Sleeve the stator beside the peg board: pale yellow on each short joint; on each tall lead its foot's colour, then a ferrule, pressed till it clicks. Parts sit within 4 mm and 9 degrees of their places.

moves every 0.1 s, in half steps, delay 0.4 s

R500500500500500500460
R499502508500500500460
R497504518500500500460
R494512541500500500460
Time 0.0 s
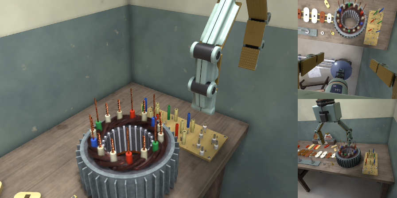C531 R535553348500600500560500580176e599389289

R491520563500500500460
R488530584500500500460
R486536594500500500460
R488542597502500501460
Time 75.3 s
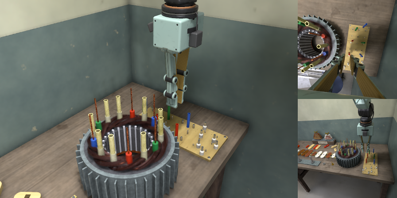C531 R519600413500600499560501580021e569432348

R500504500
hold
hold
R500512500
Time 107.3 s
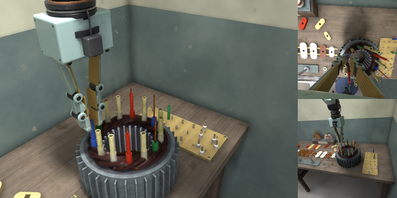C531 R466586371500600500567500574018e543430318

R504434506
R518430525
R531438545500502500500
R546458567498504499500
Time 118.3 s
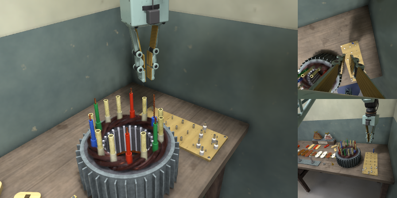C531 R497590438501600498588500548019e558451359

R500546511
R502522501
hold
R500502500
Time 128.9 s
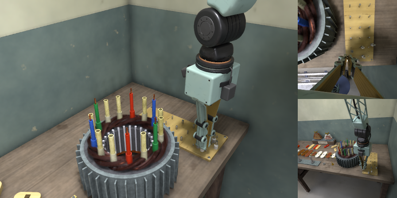C531 R539622396499600501573500568006e571433350

R441410481
R433416478
R424424474
R420428473
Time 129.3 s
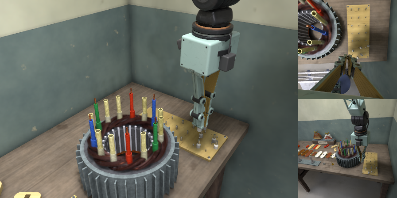C531 R534601394499600501573500568005e575420338

R415436471
R411442469
R405450469
R403456468
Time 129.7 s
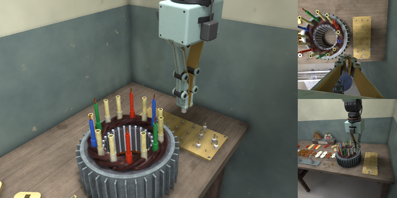C531 R521583389500600501573499568004e574414327

R399466466
R397474465
R393486466
R396500465
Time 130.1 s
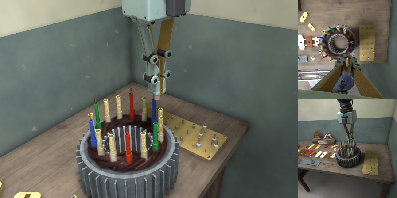C531 R505571384501600501573499568004e569412319

R410524471
R431540478
R460542487
R483534495
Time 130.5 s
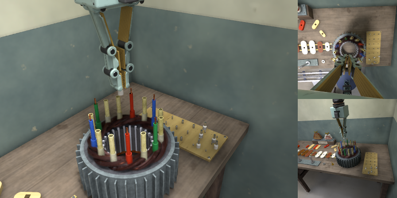C531 R481564376501600500573499568004e559416315

R498520499
hold
R500500500
hold
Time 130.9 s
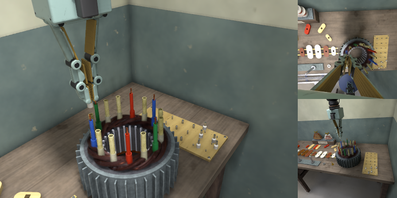C531 R467569372502600500573499568004e548423314

hold
R500506500
R500510500
R500514500
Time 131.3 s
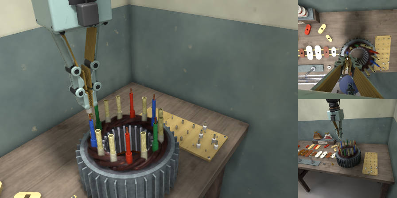C531 R466572371500600500573500568004e548424315

R500514500
R500514500
R500516500
R500518500
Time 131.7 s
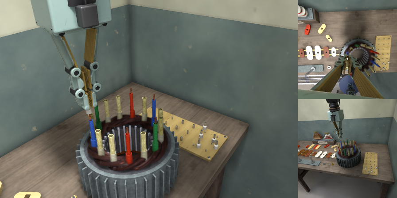C531 R465573371500600500573500568004e547424315

R500520500
R500524500
R500528500
hold
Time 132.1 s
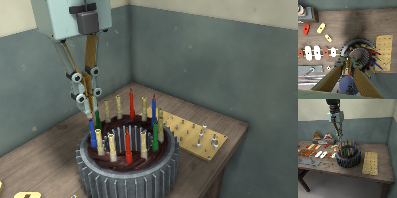C531 R466576371500600500573500568004e546425316

hold
R500532500
R500536500
hold
hold
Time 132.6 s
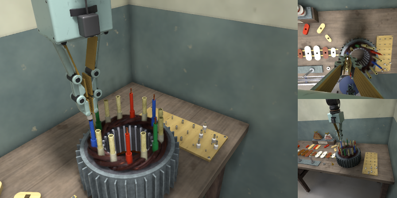C531 R466577371500600500573500568004e546426316

hold
R500516500
R500502500498500499512
R500498500
hold
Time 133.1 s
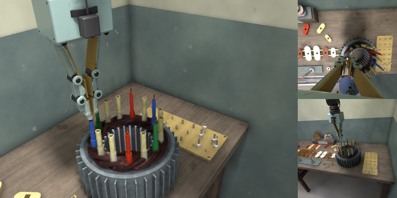C531 R466577371499600501573500568004e546426316

hold
hold
hold
hold
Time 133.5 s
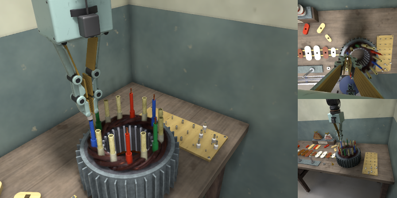C531 R466577371500600500573500568011e546426316

hold
R500488500
R502472501
R513452505500498500500
R531446515
R560454527500498500500
R585474540500496500500
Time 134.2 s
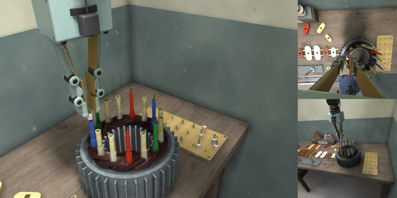C531 R466576371500600500573500568018e547425316

R600494546499494497500
R604508548499494497500
R600522546
R602530545501496498500
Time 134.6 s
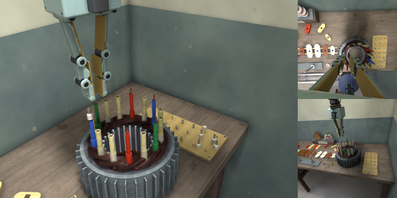C531 R472566374499600500572500569018e554419315

R598538546501494498500
R594544544502494496500
R592552543502494496500
R590558540502494496500
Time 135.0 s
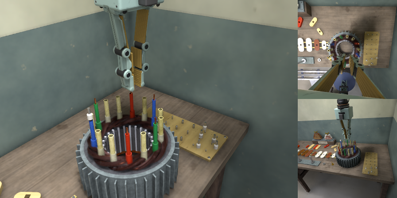C531 R491566383499600500570501572018e565414319

R586564538502494496500
R580572538501494498500
R570582534501494498500
R562590528503494497500
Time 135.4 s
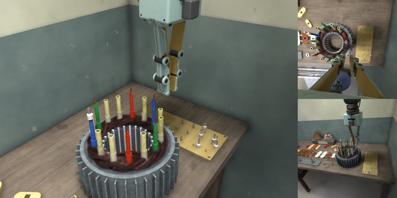C531 R514576393499600499566501575018e574414327

R544600519503496497500
R529604512503496499500
R514604508
R504594502503498499500
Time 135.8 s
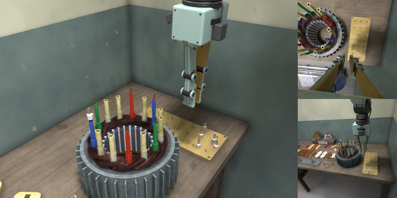C531 R531591401499600499563502578018e578419338

R498568499
R498542499
R500518500
hold
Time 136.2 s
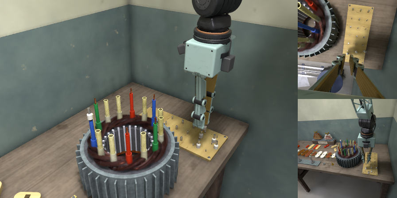C531 R538613404499600499560501580018e575430350

hold
R500500500
R500502500
R500510500
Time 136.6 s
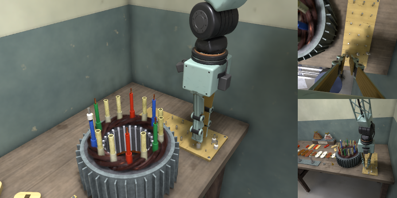C531 R538623404500600500560500580018e571437355

R500518500
R500524500
R500522500
R500514500
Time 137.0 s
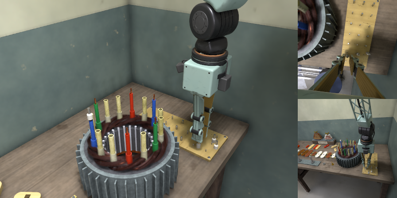C531 R538623404500600500560500580018e571437354

hold
hold
R500498500500500500482
hold
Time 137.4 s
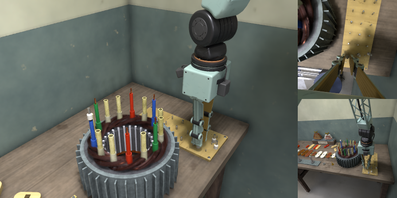C531 R538628404500600500560500580018e570440357

hold
hold
hold
hold
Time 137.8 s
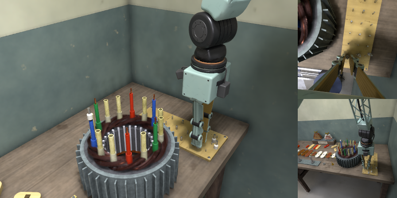C531 R538628404500600500560500580018e569440357

hold
hold
R500488500
R498472499
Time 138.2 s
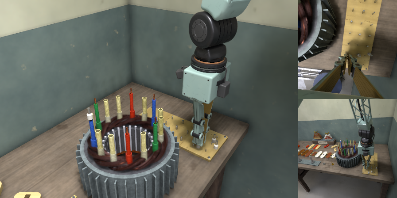C531 R538628404500600500560500580004e569440357

R497444497
R492422494
R485406485
R473402476
R463404465
R454408459
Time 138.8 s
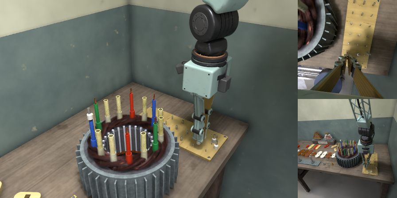C531 R538624403500600500560500580004e571436354

R450414453
R445420451
R440424447
R437428443
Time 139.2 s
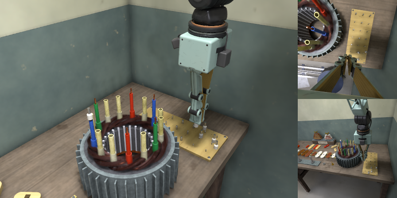C531 R533602399499600501560500580004e575423341

R432434439
R431440438
R428444435
R427452432
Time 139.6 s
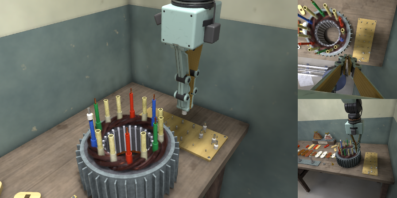C531 R523587390500600501560499580004e574414327

R423464431
R422478432
R435502442
R451524456
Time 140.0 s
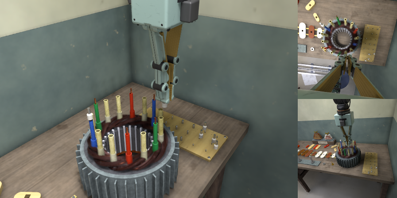C531 R507571376500600501560499580004e572408315

R471534475
R489532489
R498520499
R500506500
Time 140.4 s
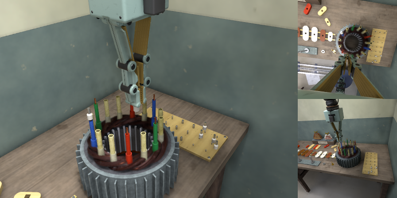C531 R492566362501600501560498580004e565408306

hold
hold
R500506500
R500510500
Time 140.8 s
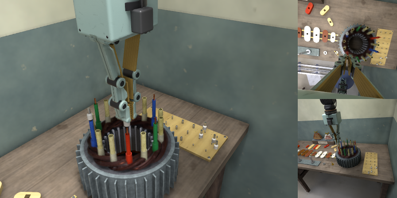C531 R488572359501600500560500580004e561411307

R498514499
R500514500
R500516500
R500516500
